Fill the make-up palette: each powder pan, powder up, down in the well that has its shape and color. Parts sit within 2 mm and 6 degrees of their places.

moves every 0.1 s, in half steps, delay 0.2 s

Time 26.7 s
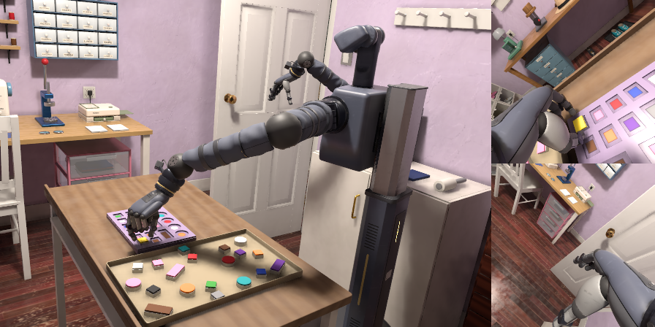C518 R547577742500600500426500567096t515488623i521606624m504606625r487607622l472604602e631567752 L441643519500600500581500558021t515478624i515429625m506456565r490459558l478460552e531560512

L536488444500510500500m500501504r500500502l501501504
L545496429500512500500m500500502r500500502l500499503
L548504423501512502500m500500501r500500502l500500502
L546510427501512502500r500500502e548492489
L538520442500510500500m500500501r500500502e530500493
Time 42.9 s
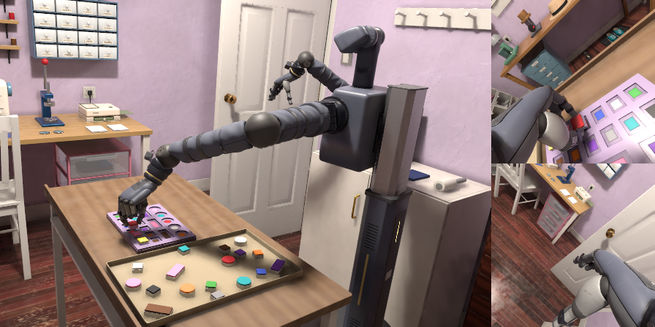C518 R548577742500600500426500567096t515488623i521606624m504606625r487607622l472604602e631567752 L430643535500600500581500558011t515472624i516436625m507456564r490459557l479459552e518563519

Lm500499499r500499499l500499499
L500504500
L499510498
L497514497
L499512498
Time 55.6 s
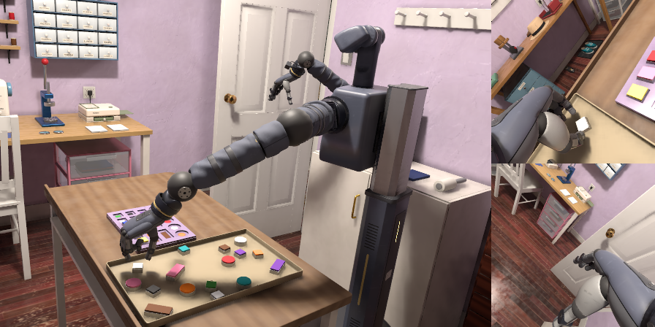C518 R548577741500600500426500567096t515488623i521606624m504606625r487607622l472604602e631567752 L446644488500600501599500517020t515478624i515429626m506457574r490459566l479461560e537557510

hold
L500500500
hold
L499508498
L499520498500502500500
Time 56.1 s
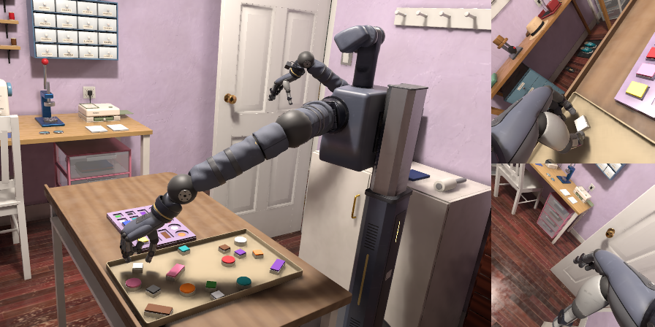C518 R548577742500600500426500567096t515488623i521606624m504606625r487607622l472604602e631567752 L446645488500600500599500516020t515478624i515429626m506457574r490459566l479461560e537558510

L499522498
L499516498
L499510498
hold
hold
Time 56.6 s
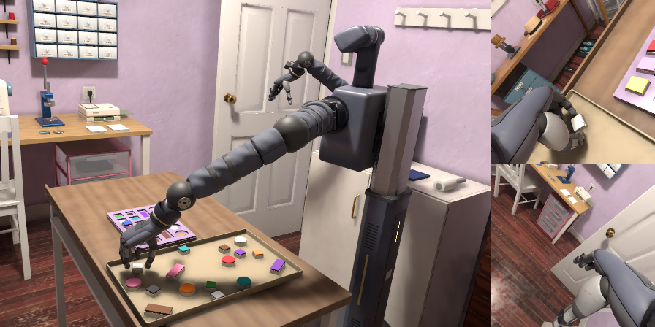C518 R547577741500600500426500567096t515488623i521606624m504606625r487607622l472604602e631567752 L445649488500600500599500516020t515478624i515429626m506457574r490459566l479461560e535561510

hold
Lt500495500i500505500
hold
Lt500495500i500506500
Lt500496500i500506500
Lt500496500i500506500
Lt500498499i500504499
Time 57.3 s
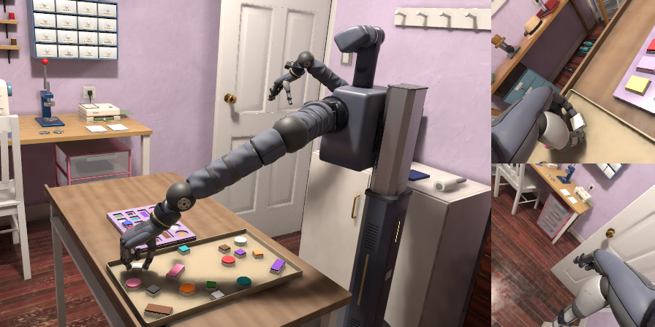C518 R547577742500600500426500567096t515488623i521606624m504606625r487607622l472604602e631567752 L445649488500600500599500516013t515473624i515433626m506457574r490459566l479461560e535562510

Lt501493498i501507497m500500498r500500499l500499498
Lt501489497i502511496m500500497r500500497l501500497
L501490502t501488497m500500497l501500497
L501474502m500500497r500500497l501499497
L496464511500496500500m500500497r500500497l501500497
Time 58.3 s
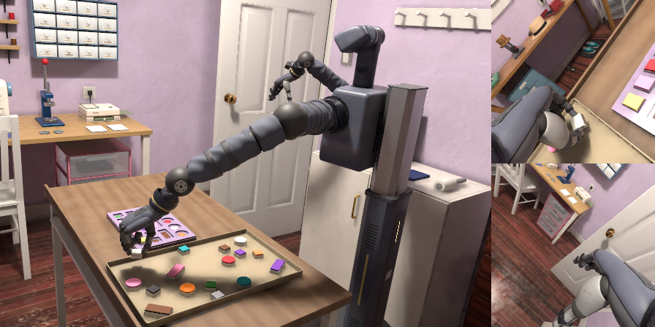C518 R548577741500600500426500567096t515488623i521606624m504606625r487607622l472604602e631567752 L443641494500600500598500521011t515472624i516436625m506456568r490460560l479461554e533552512

L459492594500480500500m500500497
L459494594501480502500m500499498r499499499l500499499
L458496593501478502500
L459500594500480500500
L459502597500480500500m500499499r500499499l500499499
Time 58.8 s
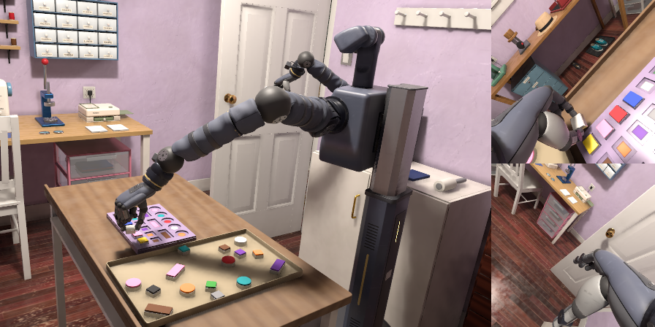C518 R547577742500600500426500567096t515488623i521606624m504606625r487607622l472604602e631567752 L432638519500600500593500537011t515472624i516436625m506456564r490458557l479459552e522546519

L457504596500480500500
L462510586500482500500
L470516570500486500500
L482518547500490500500
L492518522
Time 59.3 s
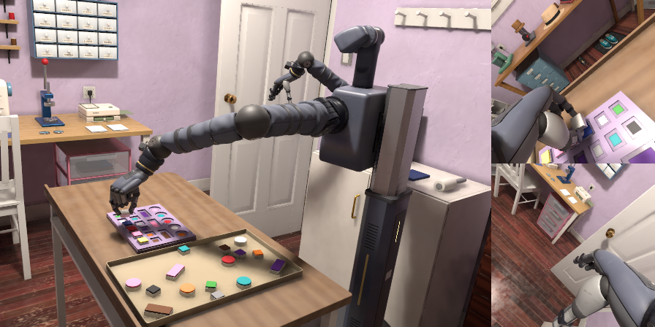C518 R547577742500600500426500567096t515488623i521606624m504606625r487607622l472604602e631567752 L421639545500600500584500554012t515472624i516436625m506455563r490457556l478458551e510561526

L498514504
L502510499
hold
L500502500
hold
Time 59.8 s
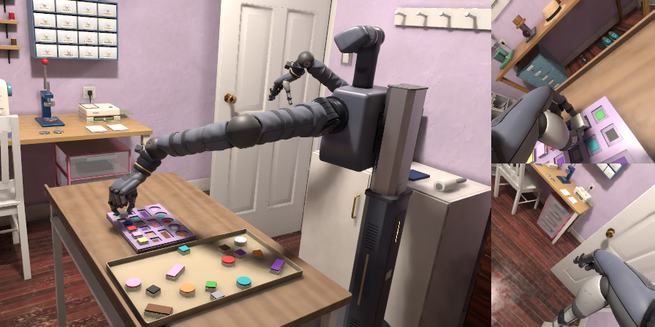C518 R547577741500600500426500567096t515488623i521606624m504606625r487607622l472604602e631567752 L418643551500600500582500558012t515472624i516436625m506455563r490457556l478458551e506567529

hold
L500508500500498500500
L499514498
L500514500500498500500
L500510500
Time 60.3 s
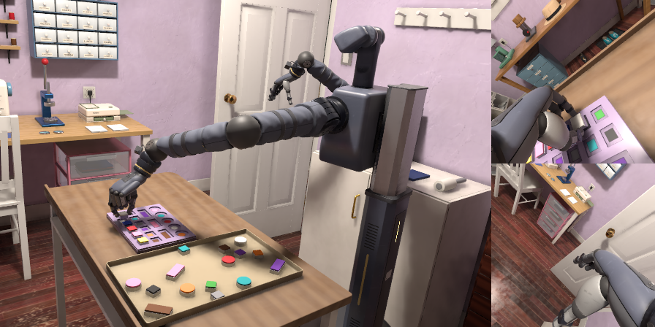C518 R548577742500600500426500567096t515488623i521606624m504606625r487607622l472604602e631567752 L418644551500600500581500558012t515472624i516436625m506455563r490457556l478458551e506568530

L500510500
L500508500
L500506500
Lt502488497
hold
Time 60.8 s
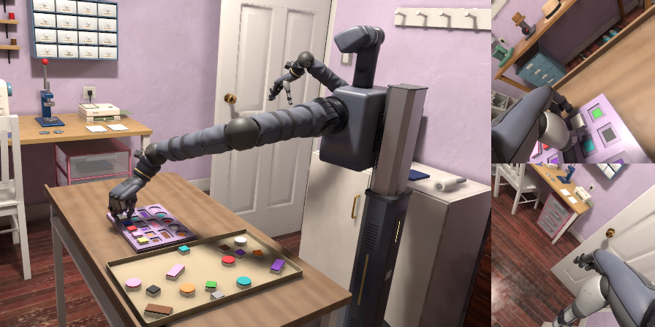C518 R547577742500600500426500567096t515488623i521606624m504606625r487607622l472604602e631567752 L418647551500600500581500559012t515472624i516436625m506455563r490457556l478458551e505569531

hold
L500500500t501494499i500505499
L500498500t499500500i500500501
Lt499502500i500498500
L500496500t500503500i501498500
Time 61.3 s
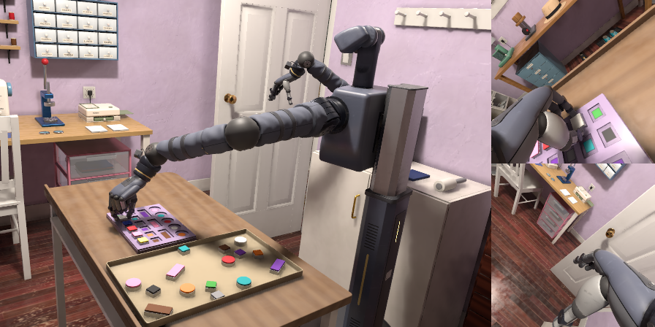C518 R548577742500600500426500567096t515488623i521606624m504606625r487607622l472604602e631567752 L418647551500600500581500559013t516472624i515436625m506455563r490457556l478458551e505569531

L500492500t500504500i500497500
L500486500i500497500
L500474500i499497500m500501505r500502503l500501501
L503466497i499497500m500501506r500502506l501502505
L520470481500506500500m500500506r500502506l500502504
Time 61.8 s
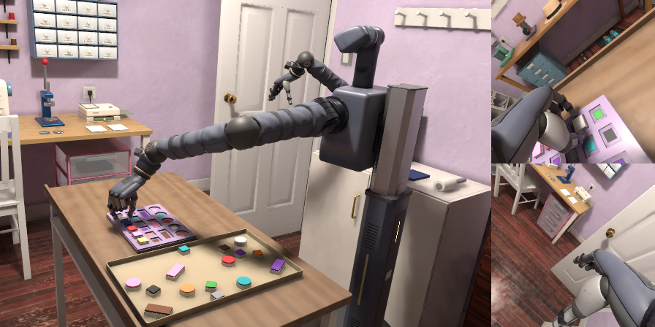C518 R547577742500600500426500567096t515488623i521606624m504606625r487607622l472604602e631567752 L418645551500600500581500559019t515477624i516431626m506455563r490457556l478458551e506568530

L541478458500510500500m500499504r500500503l501502506
L561484439500514500500m500499503r500500502
L573488428500518500500m500500502r500500502l501500504
L576492423500520500500m500500502r500500502l500500502e566422466
L576494423502518499500m500500502r500500502
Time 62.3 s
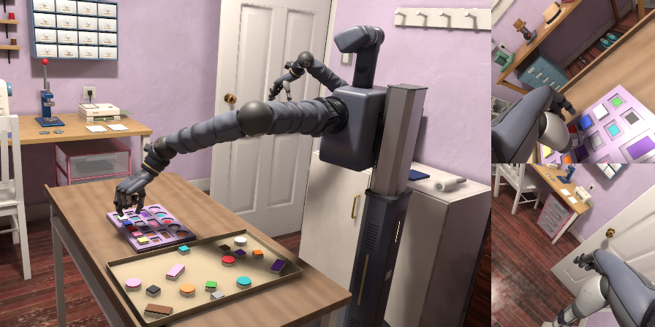C518 R547577741500600500426500567096t515488623i521606624m504606625r487607622l472604602e631567752 L428638541500600499586500552021t515477624i515429626m506455570r490459563l479461558e513557523

L575496424502518499500m500500502r500500502
L575498422500520500500
L575500422500520500500m500501501
L576500423500518500500m500501501
L576500423500518500500
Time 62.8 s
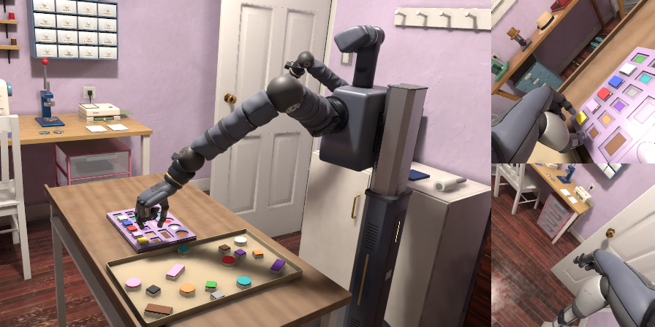C518 R547577742500600500426500567096t515488623i521606624m504606625r487607622l472604602e631567752 L448637520500600500594500535021t515477624i515429626m506455573r490460566l478461559e530538517

L575502424502518499500m500500501
L574502423500518500500
L575504424500520500500
L576506423500520500500
L576508423500518500500
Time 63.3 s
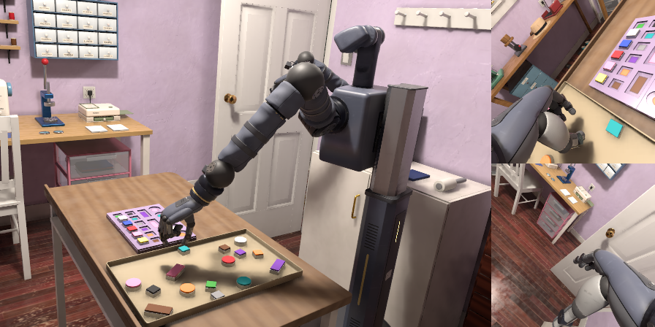C518 R547577742500600500426500567096t515488623i521606624m504606625r487607622l472604602e631567752 L471638497499600500599501516020t515477624i515429626m507456574r490460566l478461559e543529516

L575510424500518500500
L572514427500518497500
L560518437500516497500
L544522456500512500500
L524520475500506500500
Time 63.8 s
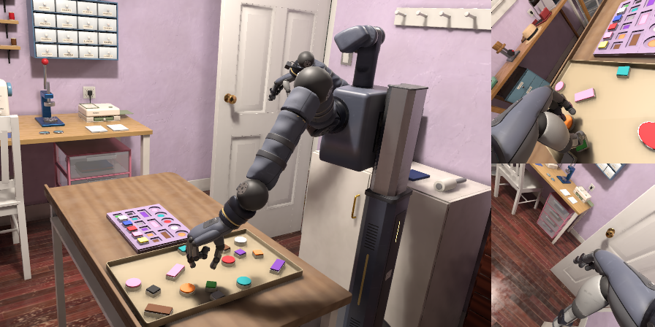C518 R548577742500600500426500567096t515488623i521606624m504606625r487607622l472604602e631567752 L489641478500600500600500501020t515477624i515429626m507456574r490460566l478461559e546531513

L506516492
L500508500
hold
hold
L500500500
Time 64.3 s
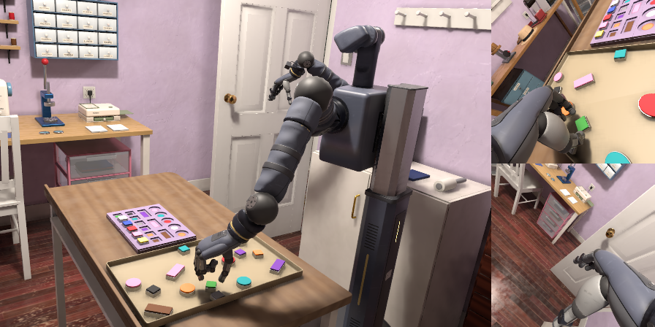C518 R547577742500600500426500567096t515488623i521606624m504606625r487607622l472604602e631567752 L493645473500600500600500497020t515477624i515429626m507456574r490460566l478461559e547537511

L500502500
L500514503
L500524503500502500500
L498522501
L502514499
hold
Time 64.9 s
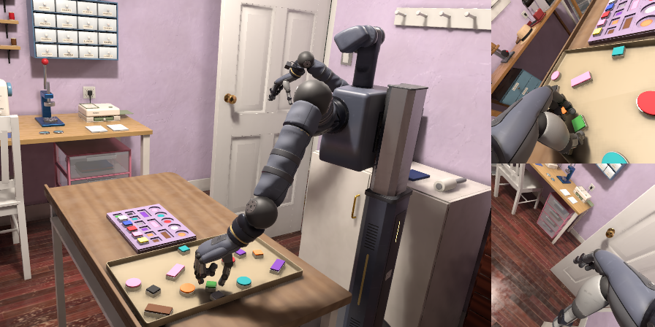C518 R547577742500600500426500567096t515488623i521606624m504606625r487607622l472604602e631567752 L493648474500600500600500496020t515477624i515429626m507456574r490460566l478461559e547539510

hold
hold
Lt500495500i500506500
hold
Lt500495500i500506500
Lt500496500i500506500
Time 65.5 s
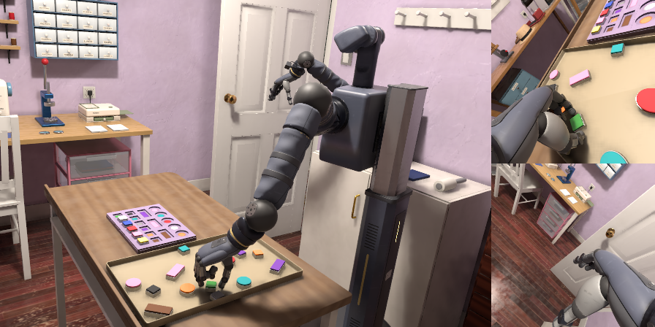C518 R547577742500600500426500567096t515488623i521606624m504606625r487607622l472604602e631567752 L493649474500600500600500496019t515477624i515430626m507456574r490460566l478461559e546540510

Lt500499500i500503500
Lt501495499i501507498m500500499r500500499
L500500500t501491497i502510496m500500497r500500497l501500497
Lt501488496i502511496
L500490500t501488497m500500497r500500497
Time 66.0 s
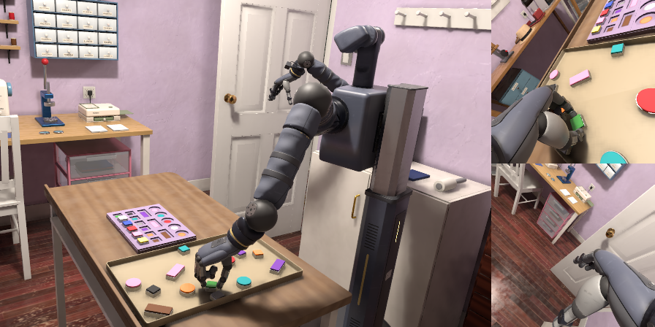C518 R547577742500600500426500567096t515488623i521606624m504606625r487607622l472604602e631567752 L493649474500600500600500496012t515473625i515436626m507456574r490460565l479461559e546540510

L500476500t501488497m500500497r500500497l501499497
L491466511500498500500i502511497m500500497
L473466530500492500500m500500497r500500497
L453472550500488500500i501511497m500500497r500499497l500500498
L437478565500486500500
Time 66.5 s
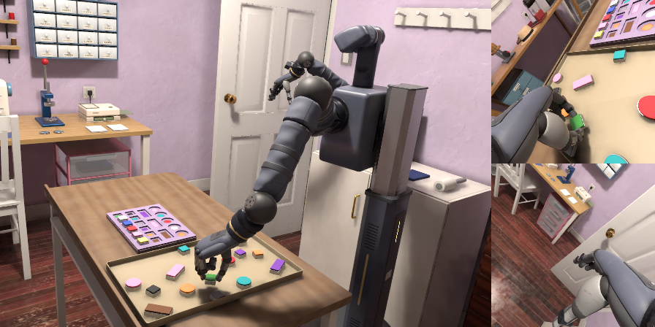C518 R548577741500600500426500567096t515488623i521606624m504606625r487607622l472604602e631567752 L492644475500600500600500498011t515472624i516436625m507456569r490460560l479460554e546536511

L429484575500484500500m500500497r500499498l500500498
L428488576501484502500
L428490576501484502500m500500497r499499498l500499499
L426492577500484500500
L426494577500482500500
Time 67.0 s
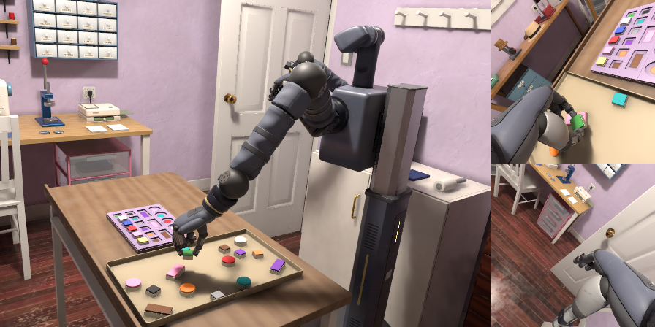C518 R547577742500600500426500567096t515488623i521606624m504606625r487607622l472604602e631567752 L474639494500600500599500512011t515472624i515436625m507456565r490459557l479460552e543529515

L426494577500482500500m500499499r500499499l500499499
L426494577501484502500
L426498577498484501500
L426498577498484501500
L426498577500484500500
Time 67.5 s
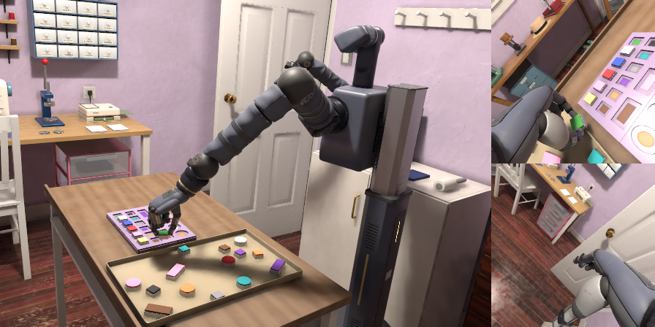C518 R548577742500600500426500567096t515488623i521606624m504606625r487607622l472604602e631567752 L452638517500600500596500529012t515472624i515436625m507455562r490457556l478458551e534535516

L425500576500482500500
L426502577500482500500
L426502577500484503500
L428502576498484501500
L428504576500484500500
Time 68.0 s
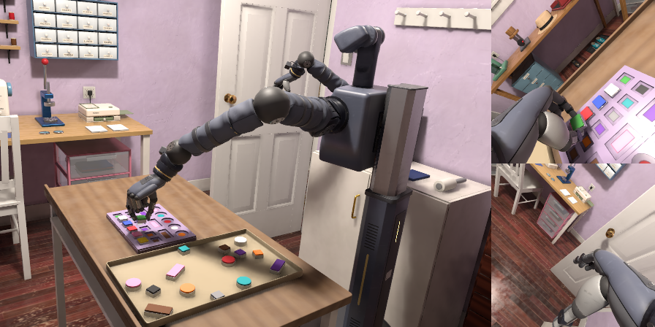C518 R547577742500600500426500567096t515488623i521606624m504606625r487607622l472604602e631567752 L434638536500600500590500543012t515472624i515436625m507455562r490457556l478458551e522546519

L426508577500484500500
L433510569498484501500
L447514558498486501500
L465514537
L484514516501498502500
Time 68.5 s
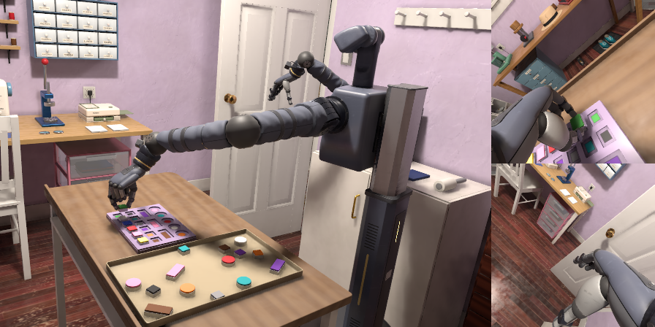C518 R547577742500600500426500567096t515488623i521606624m504606625r487607622l472604602e631567752 L415640556500600500583500556012t515472624i515436625m507455562r490457556l478458551e506567530

L498512501
L502510499
hold
L500502500
hold
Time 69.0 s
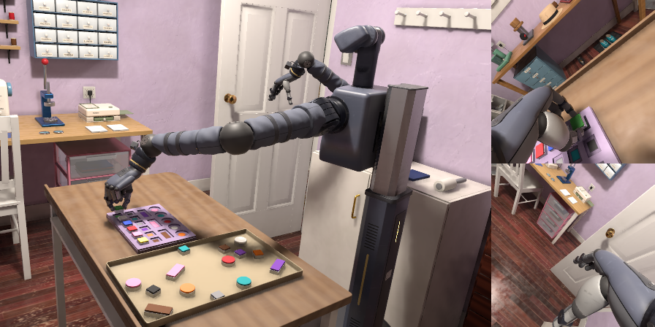C518 R548577741500600500426500567096t515488623i521606624m504606625r487607622l472604602e631567752 L412643559500600500582500557012t515472624i515436625m507455562r490457556l478458551e502573535

hold
L500506497500498500500
L500514497
L500514500
L500510500
L500508500
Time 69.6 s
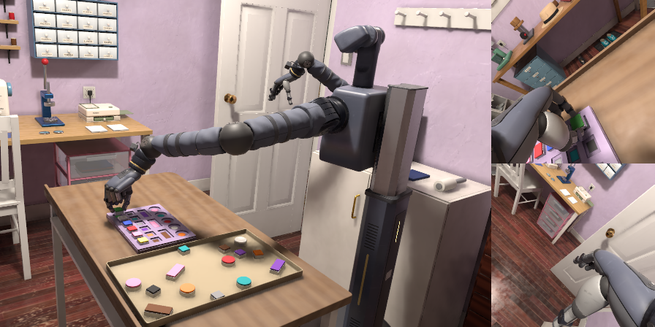C518 R548577742500600500426500567096t515488623i521606624m504606625r487607622l472604602e631567752 L412645559500600500581500558012t515472624i515436625m507455562r490457556l478458551e501574536

L500508500
L500506500
hold
hold
Lt500491498i501508498
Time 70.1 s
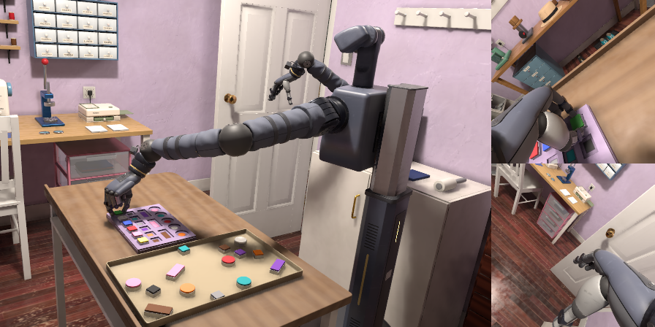C518 R547577742500600500426500567096t515488623i521606624m504606625r487607622l472604602e631567752 L412647559500600500581500558012t515472624i515436625m507455562r490457556l478458551e501575536

L500498500t500497499i500503499
Lt500501500i500499500
L500496500t500502500i500498500
L500490500t500503500i500497500
L500484500t500504500i500496500
L501474502t500503500i500496500m500501502r500501502l500501501
L504466499i500497500m500501506r500503503
L527470488r500500505l500501504
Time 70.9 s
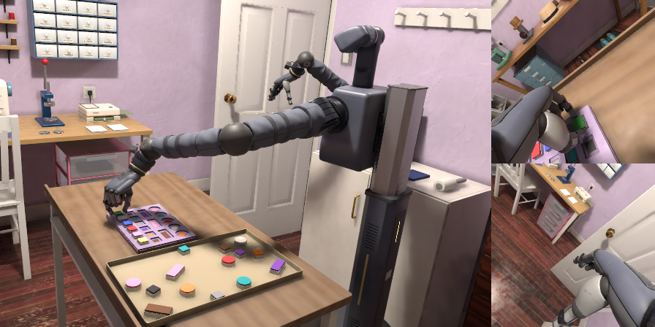C518 R547577742500600500426500567096t515488623i521606624m504606625r487607622l472604602e631567752 L412645559500600500581500558018t515476624i515432625m507455562r490457556l478458551e501574536

L553478476499498498500i500499500m499500506r500501504l501501503
L577484467499496498500m499500506l501501506
L592488460500494500500r500499504l500500503
L599492456m500500503r500499504l500500503e558424454
L600496458502496499500m500500502l500500502
